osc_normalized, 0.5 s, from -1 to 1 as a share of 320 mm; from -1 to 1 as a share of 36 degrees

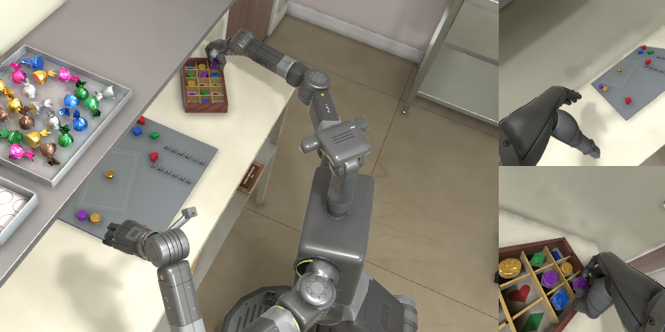R 550 -710 41, 5 -4 -100, 77 -63 7, 11, tips 17 28 107, 18 65 108, 7 44 67, -10 41 59, -22 40 54. L 495 238 267, 6 -17 -98, -94 33 -11, 96, tips 15 12 123, 21 -106 124, 4 -106 125, -13 -107 122, -28 -104 102. Base. Camera 217 907 1495, 5 -63 -77, -96 -24 13

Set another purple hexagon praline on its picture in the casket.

[0.000, 0.000, 0.000, 0.000, 0.000, 0.000, 0.65, -0.002, -0.015, 0.006, 0.000, 0.021, 0.003, 0.000, 0.000, 0.008, -0.001, 0.000, 0.004, -0.001, 0.000, 0.006, 0.000, 0.000, 0.000, 0.000, 0.000, 0.000, -1.00, 0.000, 0.000, 0.000, 0.000, 0.000, 0.000, 0.000, 0.000, 0.000, 0.000, 0.000, 0.000, 0.000, 0.000, 0.000, 0.000, 0.000, 0.000]
